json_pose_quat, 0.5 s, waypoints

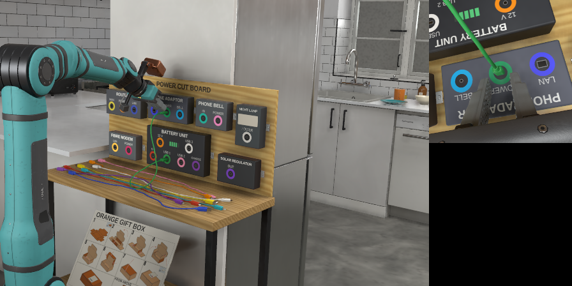R 706 309 264, 81 12 -57, -15 99 0, 26. Camera -525 -1260 545, 68 70 -20, 72 -69 4
{"arm": {"position": [0.706, 0.309, 0.264], "rotation": [0.461, -0.066, 0.884, 0.033], "gripper": 0.026}}

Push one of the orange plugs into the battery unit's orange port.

{"arm": {"position": [0.651, 0.364, 0.278], "rotation": [0.446, -0.206, 0.865, 0.106]}}
